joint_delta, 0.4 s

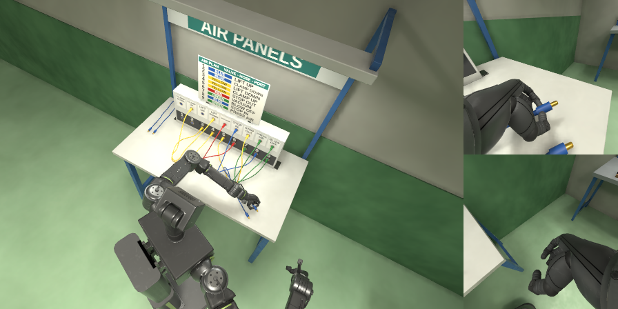R joints 86 104 -82 127 88 -65 84, 395 -375 1051, 9 62 -78, 65 -63 -42, 14, tips 14 21 91, 14 58 91, 6 37 63, -8 34 56, -17 33 50. L joints 71 29 -103 91 35 -27 96, 544 -23 846, -9 -55 -83, -99 16 0, 3, tips 14 -28 90, 15 -49 92, 6 -38 53, -8 -35 48, -18 -35 42. Torso joints 740. Base. Camera -50 -299 2212, 43 39 -81, 76 -64 10

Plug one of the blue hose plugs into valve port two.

R500500500500500500500501t500499500i500501500m500500500r500500500l500500499 L401549577668321318641497t504480488i505521485m500500501r500500500l500500500 B500500500
